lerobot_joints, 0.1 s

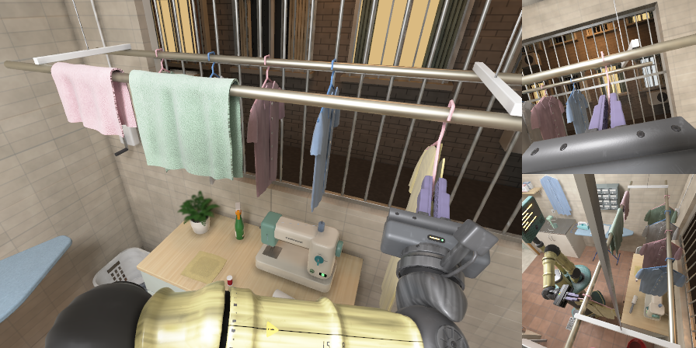R joints 43 -5 -66 106 -70 -69 -113, 77 -458 1665, 68 -67 30, -71 -71 0, 7. Torso joints 838. Camera -163 -100 1904, 80 -29 -52, -34 -94 -1
{"j1.pos": 43.1, "j2.pos": -5.2, "j3.pos": -65.6, "j4.pos": 105.8, "j5.pos": -69.9, "j6.pos": -69.1, "j7.pos": -112.8, "grip.pos": 6, "t1.pos": 838.0}

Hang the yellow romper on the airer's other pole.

{"j1.pos": 43.1, "j2.pos": -5.0, "j3.pos": -65.8, "j4.pos": 106.4, "j5.pos": -69.4, "j6.pos": -69.7, "j7.pos": -113.4, "grip.pos": 0, "t1.pos": 838.1}
